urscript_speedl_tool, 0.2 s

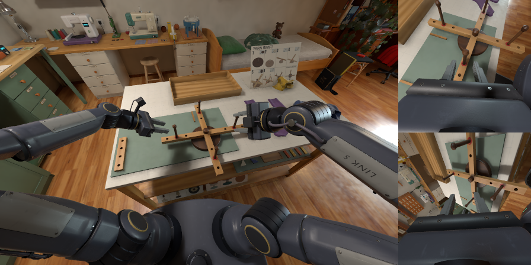R 144 366 339, -40 70 59, 9 67 -73, 46. L -160 460 397, 66 67 35, 47 0 -88, 40. Base. Camera 634, 0 78 62, 100 0 0

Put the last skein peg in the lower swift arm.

speedl(in_tool([0.000, 0.001, -0.002, 0.00, 0.00, 0.00]), a=5) # right
rq_move(149) # right
speedl(in_tool([0.046, 0.002, -0.181, -0.03, 0.04, 0.00]), a=5) # left
rq_move(85) # left
set_base([0.000, 0.000, 0.00])
